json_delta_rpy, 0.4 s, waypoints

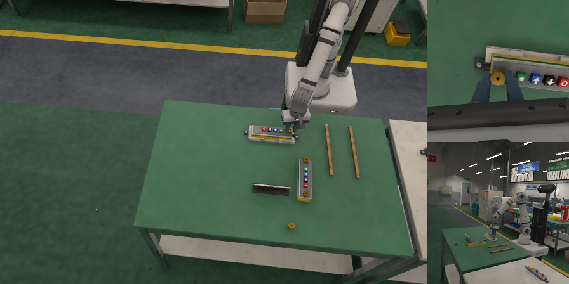R 405 -141 58, 0 0 -100, 22 -98 0, 23. Base. Camera 1262 -396 1206, -55 -6 -83, -11 99 0

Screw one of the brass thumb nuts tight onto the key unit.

{"arm": {"position": {"x": -0.1, "y": 0.1, "z": 0.0}, "rotation": {"roll": 0.0, "pitch": 0.0, "yaw": -22.4}, "grip": 0.34}, "base": {"forward": 0.2, "left": 0.0, "turn_left": 0.0}}
